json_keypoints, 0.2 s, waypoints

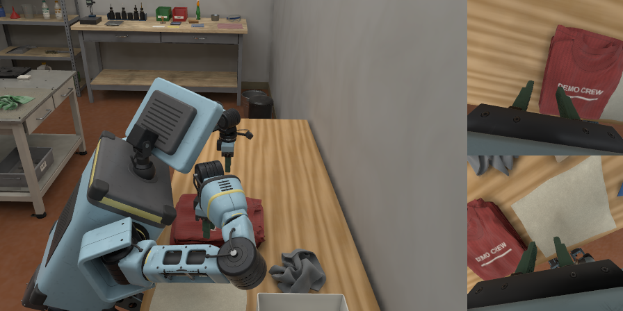R 319 -110 223, -1 0 -100, -47 -88 0, 35. L 456 291 204, 1 -1 -100, -24 -97 0, 45. Base. Camera 184 -1069 1041, 18 85 -49, 98 -20 2
{"right": {"points": [319.8, -110.6, 342.7, 331.4, -85.8, 222.7, 305.8, -134.3, 222.8]}, "left": {"points": [454.5, 291.9, 324.0, 447.9, 259.4, 204.2, 463.7, 322.6, 203.9]}, "base": [0.0, 0.0, 0.000]}

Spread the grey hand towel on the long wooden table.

{"right": {"points": [337.5, -150.9, 348.8, 351.7, -127.6, 228.8, 321.1, -173.0, 228.9]}, "left": {"points": [468.2, 252.7, 329.1, 465.0, 220.0, 209.2, 479.1, 283.6, 209.1]}}
